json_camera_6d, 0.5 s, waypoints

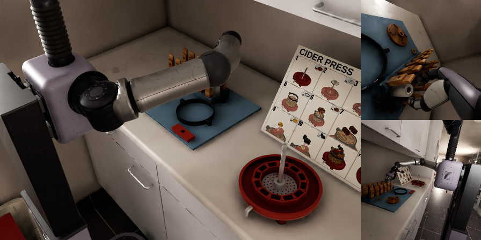R 127 -164 1407, 23 67 71, -62 -46 63, 38, tips 12 14 104, 20 65 105, 5 65 105, -8 34 55. Base. Camera 868, -7 -78 -63
{"arm": {"position": [0.127, -0.164, 1.407], "rotation": [-0.748, 0.584, -0.314, -0.623, -0.457, 0.635], "gripper": 0.038, "thumb": [0.012, 0.014, 0.104], "index": [0.020, 0.065, 0.105], "middle": [0.005, 0.065, 0.105], "ring": [-0.008, 0.034, 0.055]}, "base": [0.000, 0.000, 0.000]}

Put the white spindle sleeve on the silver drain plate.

{"arm": {"position": [0.130, -0.141, 1.427], "rotation": [-0.749, 0.584, -0.313, -0.622, -0.458, 0.635], "gripper": 0.030, "thumb": [0.012, 0.019, 0.104], "index": [0.020, 0.060, 0.105], "middle": [0.005, 0.059, 0.105], "ring": [-0.008, 0.034, 0.055]}, "base": [0.000, 0.000, 0.000]}
